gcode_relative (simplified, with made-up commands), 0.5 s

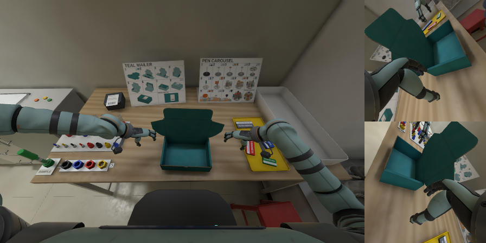R 366 -246 140, 0 0 -100, 58 81 0, 66, tips 13 0 105, 18 79 105, 3 78 105. L 379 173 141, 3 0 -100, -46 89 -2, 60, tips 13 -3 105, 18 -75 105, 3 -76 106. Base. Head 0 49. Camera 88 1 665, 62 0 -78, 0 -100 0

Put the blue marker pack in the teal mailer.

T1 G91 G1 X14.6 Y-34.8 Z-8.3 A-0.2 B0.0 C-19.9 S80.2
T1 M100 (thumb) 0.0 -3.3 -1.0
T1 M100 (index) 0.1 3.3 0.1
T1 M100 (middle) 0.0 4.7 0.0
T2 G91 G1 X0.4 Y-0.3 Z-0.2 A0.0 B0.0 C0.0 S60.1
